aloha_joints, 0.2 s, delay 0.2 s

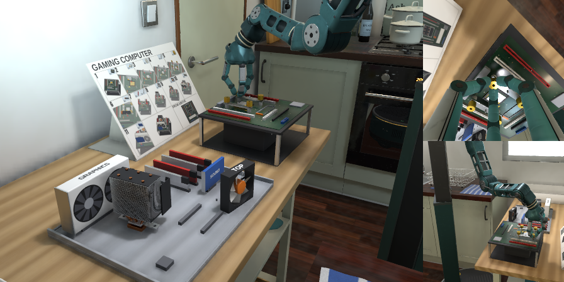R joints 63 23 77 26 -71 138, 337 -412 141, 0 1 -100, -92 39 1, 11, tips 0 -14 152, 13 7 152, -11 7 152. Torso joints 824. Base. Camera 431 759 488, 0 -91 -41, -100 0 0
[1.107, 0.409, 1.347, 0.457, -1.230, 2.402, 0.08, 0.000, -0.014, 0.152, 0.013, 0.007, 0.152, -0.011, 0.007, 0.152, 0.824, 0.000, 0.000, 0.000]

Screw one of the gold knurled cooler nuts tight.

[1.049, 0.365, 1.417, 0.180, -1.103, 2.867, 0.00, 0.000, -0.001, 0.145, -0.005, -0.003, 0.140, 0.007, -0.004, 0.141, 0.824, 0.000, 0.000, 0.000]
